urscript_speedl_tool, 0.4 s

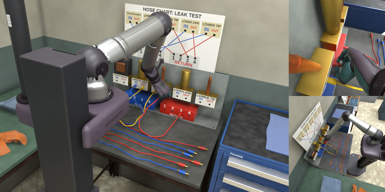R 139 683 1305, -2 85 53, 82 32 -48, 2, tips 15 35 106, 18 59 108, 6 45 63, -10 43 56, -22 41 51. Base. Camera 802, 2 47 88, 100 -5 0

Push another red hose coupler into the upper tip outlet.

speedl(in_tool([0.006, -0.001, 0.003, -0.01, -0.14, -0.01]), a=5)
rq_move(255)
set_thumb([0.000, 0.000, 0.000])
set_index([0.000, 0.000, 0.000])
set_middle([0.000, 0.000, 0.000])
set_ring([0.000, 0.000, 0.000])
set_little([0.000, 0.000, 0.000])
set_base([0.000, 0.000, 0.000])
